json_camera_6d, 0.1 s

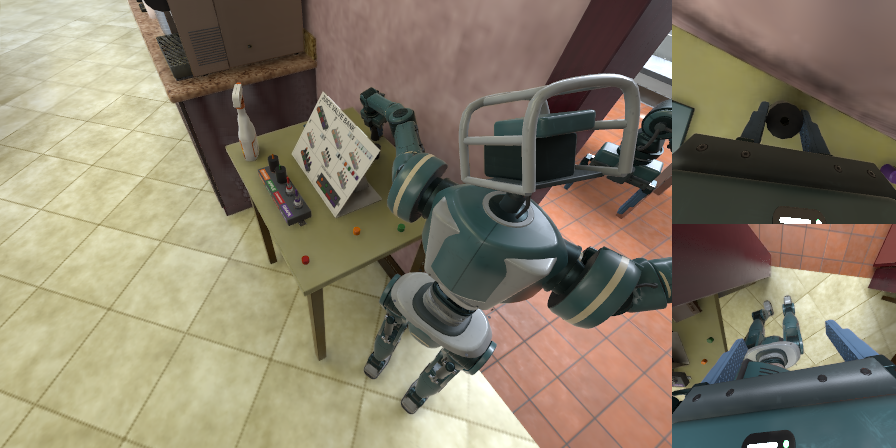R 627 -68 761, -2 63 78, 75 52 -41, 110. L 186 -429 1455, 25 39 89, 68 58 -44, 42. Base. Camera 907, 1 -62 -78
{"right": {"position": [0.627, -0.068, 0.761], "rotation": [0.664, -0.574, 0.479, 0.747, 0.525, -0.407], "gripper": 0.110}, "left": {"position": [0.186, -0.429, 1.455], "rotation": [0.685, -0.718, 0.121, 0.685, 0.578, -0.444], "gripper": 0.042}, "base": [0.000, 0.000, 0.000]}

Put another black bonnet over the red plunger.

{"right": {"position": [0.627, -0.068, 0.762], "rotation": [0.664, -0.574, 0.479, 0.747, 0.525, -0.407], "gripper": 0.110}, "left": {"position": [0.185, -0.436, 1.444], "rotation": [0.683, -0.720, 0.123, 0.688, 0.576, -0.442], "gripper": 0.037}, "base": [0.000, 0.000, 0.000]}
